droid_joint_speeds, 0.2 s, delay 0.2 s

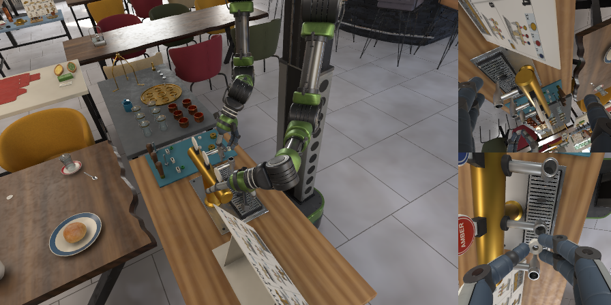R joints -51 12 102 -30 -83 -140, 440 132 264, 4 -2 -100, -99 -10 -4, 11, tips 0 -15 145, 12 13 147, -12 12 146. L joints 34 22 84 65 -91 133, 584 360 293, 7 -54 -84, 83 -44 35, 126, tips 0 75 146, 12 -74 147, -12 -74 147. Torso joints 755. Base. Camera 893 893 1003, -39 -65 -66, -82 57 -8

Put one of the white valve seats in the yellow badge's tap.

[-0.15, 0.31, -0.76, -0.05, 0.40, 0.18, 1.00, 0.000, 0.000, 0.000, 0.000, 0.000, 0.000, 0.000, 0.000, 0.000, 0.00, 0.00, 0.00, 0.00, 0.00, 0.00, 0.00, 0.000, 0.000, 0.000, 0.000, 0.000, 0.000, 0.000, 0.000, 0.000, 0.000, 0.000, 0.000, 0.00]
